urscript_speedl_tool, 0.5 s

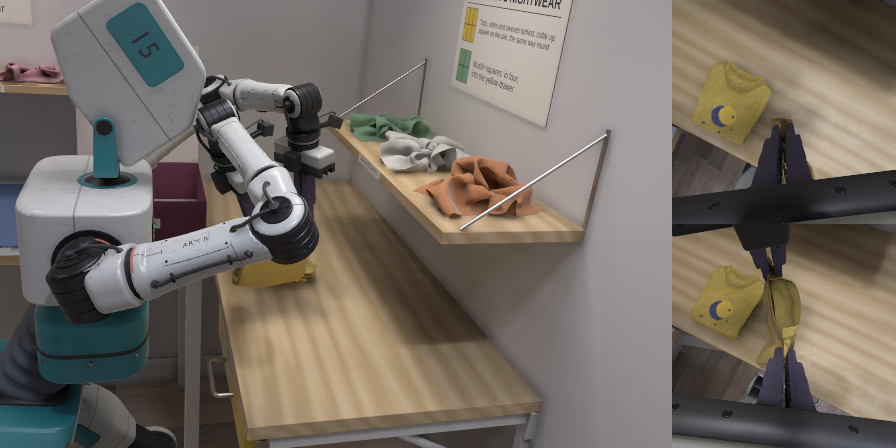R -112 498 1213, 27 91 31, 53 13 -84, 5. L -20 497 1314, 9 98 17, 76 4 -65, 6. Base. Camera 1504, 3 36 93, 100 -9 0

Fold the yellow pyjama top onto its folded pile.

speedl(in_tool([0.011, -0.079, 0.004, 0.15, -0.06, -0.41]), a=5) # right
rq_move(251) # right
speedl(in_tool([0.026, -0.141, 0.002, 0.04, -0.08, -0.48]), a=5) # left
rq_move(247) # left
set_base([0.000, 0.000, 0.000])
